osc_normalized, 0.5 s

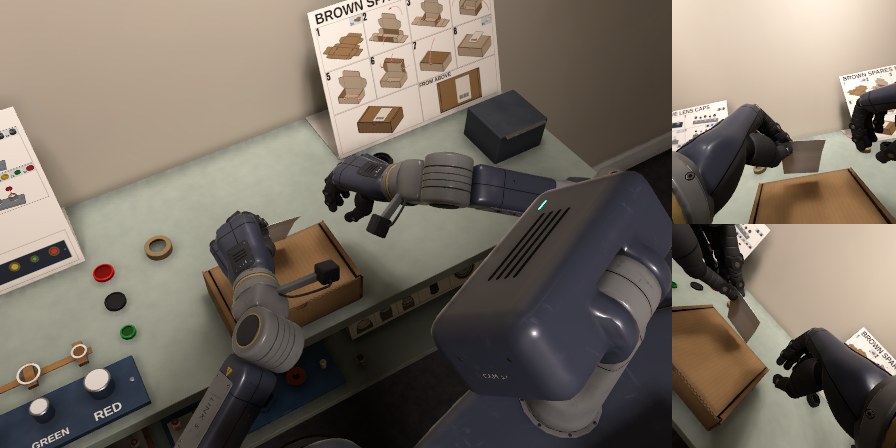R 528 -69 956, 28 10 -95, 89 35 30, 14, tips 15 32 124, 21 61 125, 4 61 126, -13 63 122, -27 64 109. L 527 74 991, 61 -44 -65, -77 -17 -61, 0, tips 14 -42 124, 21 -51 126, 3 -53 125, -13 -47 121, -28 -49 109. Base. Camera -99 283 1758, 57 -31 -76, -50 -87 -2

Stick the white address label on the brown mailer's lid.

[0.074, 0.011, -0.073, -0.241, 0.326, 0.777, 0.70, 0.000, 0.000, 0.000, 0.000, 0.000, 0.000, 0.000, 0.000, 0.000, 0.000, 0.000, 0.000, 0.000, 0.000, 0.000, -0.063, 0.016, -0.045, -0.276, -0.191, 0.149, 1.00, 0.000, 0.000, 0.000, 0.000, 0.000, 0.000, 0.000, 0.000, 0.000, 0.000, 0.000, 0.000, 0.000, 0.000, 0.000, 0.000, 0.000, 0.000]
